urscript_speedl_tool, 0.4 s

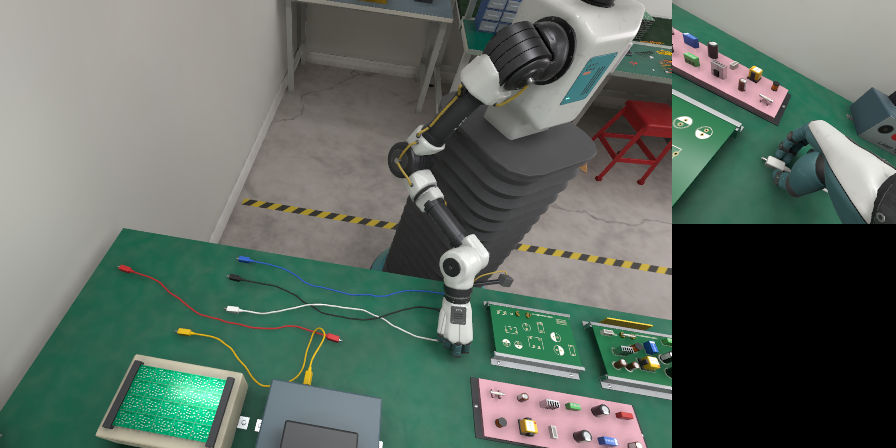R 376 854 313, 21 98 -4, -17 0 -99, 14, tips 15 33 125, 24 61 125, 6 62 125, -10 40 66, -22 39 60. Base. Camera 870, 6 78 62, 100 -8 0

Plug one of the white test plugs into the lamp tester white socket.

speedl(in_tool([0.000, 0.000, 0.000, 0.00, 0.00, 0.00]), a=5)
rq_move(255)
set_thumb([0.006, 0.048, -0.019])
set_index([-0.004, -0.022, -0.008])
set_middle([-0.001, -0.022, -0.011])
set_ring([0.000, 0.000, -0.005])
set_little([0.000, 0.000, 0.000])
set_base([0.000, 0.000, 0.000])
